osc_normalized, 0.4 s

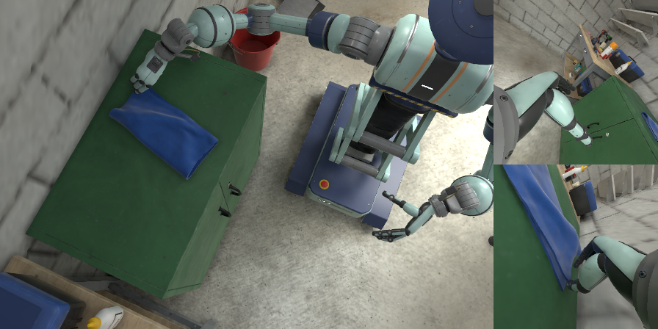R 400 -797 932, 23 -57 -79, 97 3 25, 17, tips 15 25 124, 15 69 125, 6 43 74, -10 40 66. L 479 27 927, 7 -93 -36, -97 -14 19, 96, tips 15 12 123, 21 -106 124, 4 -106 125, -13 -107 122. Camera 784 -255 2058, -24 -11 -96, -40 91 -1

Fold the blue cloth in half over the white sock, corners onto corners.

[0.005, 0.004, -0.082, 0.000, 0.000, 0.000, 0.65, -0.002, 0.000, 0.000, 0.001, 0.007, 0.000, 0.000, 0.000, 0.000, 0.000, 0.006, -0.001, 0.000, 0.000, 0.000, 0.000, 0.000, 0.000, -1.00, 0.000, 0.000, 0.000, 0.000, 0.000, 0.000, 0.000, 0.000, 0.000, 0.000, 0.000, 0.000]
